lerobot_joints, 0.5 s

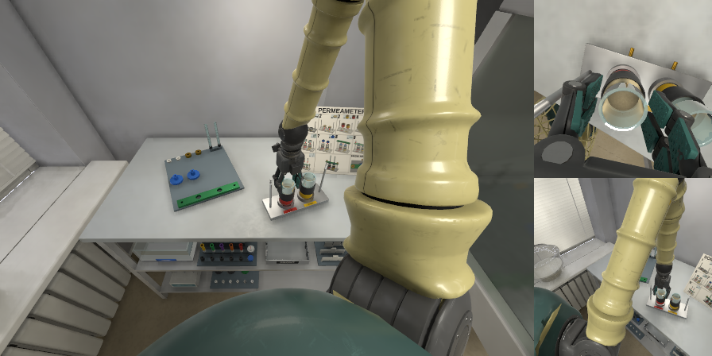R joints 152 20 -23 132 -20 -15 8, 484 -447 131, 0 0 -100, -31 -95 0, 61. Torso joints 706. Head -39 45. Camera 113 -51 706, 55 -44 -71, -63 -78 0
{"j1.pos": 152.0, "j2.pos": 19.6, "j3.pos": -22.6, "j4.pos": 132.3, "j5.pos": -19.8, "j6.pos": -15.3, "j7.pos": 7.8, "grip.pos": 55, "t1.pos": 705.7, "pan.pos": -38.8, "tilt.pos": 45.4}

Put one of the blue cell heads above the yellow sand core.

{"j1.pos": 158.9, "j2.pos": 18.1, "j3.pos": -23.2, "j4.pos": 132.4, "j5.pos": -18.8, "j6.pos": -22.0, "j7.pos": 7.1, "grip.pos": 55, "t1.pos": 705.7, "pan.pos": -38.7, "tilt.pos": 45.3}
